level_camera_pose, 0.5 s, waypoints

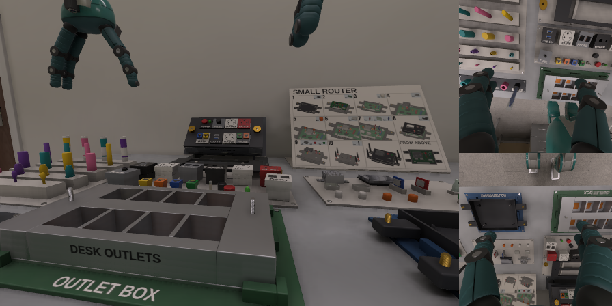R 134 -83 159, 0 100 0, -99 0 11, 126, tips 0 -75 146, 12 74 147, -12 74 147. L -255 -83 375, 0 100 0, 99 0 -11, 126, tips 0 75 145, 12 -74 147, -12 -74 147. Base. Camera 134, 0 15 99, 100 0 0
R533479290500600500401500511126t500500500i500500500m500500500 L436479344500600500599500489126t500500500i500500500m500500500 B500500500

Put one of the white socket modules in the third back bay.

R536479291500600500401500511126t500501500i500499500m500499500 L437480346500600500600500499126t500498500i500502500m500502500 B481486500
